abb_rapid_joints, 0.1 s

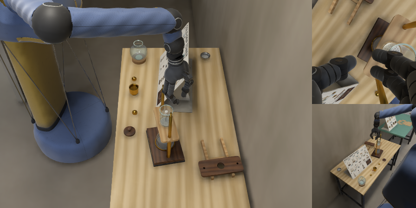R joints 119 47 -128 103 -68 6 -86, 804 -391 310, 14 -7 -99, -66 -75 -4, 23, tips 0 -24 177, 15 22 178, -15 22 178. Torso joints 732. Base. Camera 926 -1400 1421, -14 64 -75, 97 22 1
MoveAbsJ [119.3,46.7,-128.4,102.8,-68.3,6.3,-86.0], vmax, fine, tool0;
g_MoveTo 23.0;
Set_thumb [0.0,-23.8,176.8];
Set_index [15.2,21.7,177.7];
Set_middle [-15.2,21.8,178.2];
Set_torso [732.2];
Set_base [0.0,0.0,0.0];

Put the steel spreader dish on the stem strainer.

MoveAbsJ [116.0,45.4,-125.0,104.4,-64.8,-3.0,-85.6], vmax, fine, tool0;
g_MoveTo 22.7;
Set_thumb [0.0,-23.3,176.7];
Set_index [15.2,22.0,177.8];
Set_middle [-15.2,21.6,178.3];
Set_torso [733.3];
